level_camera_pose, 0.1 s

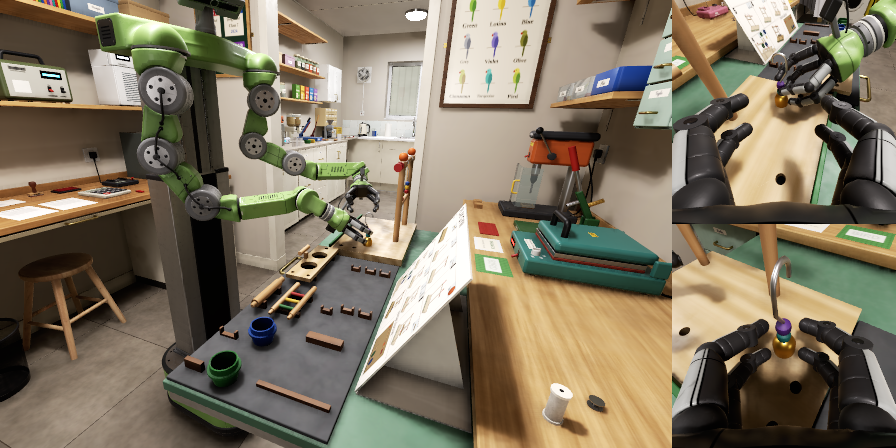R 112 389 1022, 83 53 19, 22 0 -98, 31, tips 18 -23 147, 18 24 146, -18 24 146, -18 -23 147. L 116 322 1151, 2 40 -92, -100 4 0, 75, tips 19 46 146, 18 -45 146, -18 -45 146, -18 45 147. Base. Camera 462, 1 33 94, 100 -3 0
R528597506583553519522500402031t500500500i500500500m500500500r500500500 L529581538502540408400504500075t500500500i500500500m500500500r500500500 B500500500

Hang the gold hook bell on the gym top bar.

R528597506583553519522500402010t500509500i500489500m500489500r500511500
